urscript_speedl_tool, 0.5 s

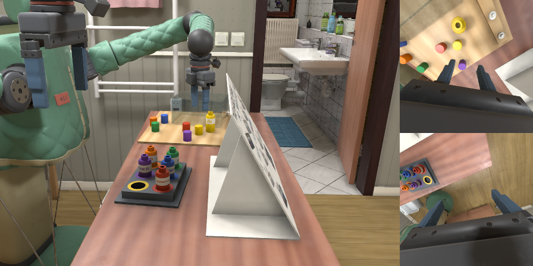R -220 134 574, 0 100 0, -19 0 -98, 110. L 3 325 1197, 0 100 -1, 57 0 -82, 50. Camera 453, 0 34 94, 100 -1 0

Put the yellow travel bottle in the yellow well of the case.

speedl(in_tool([0.000, 0.000, 0.000, 0.00, 0.00, 0.00]), a=5) # right
rq_move(0) # right
speedl(in_tool([0.131, -0.059, 0.034, 0.01, -0.01, -0.29]), a=5) # left
rq_move(138) # left
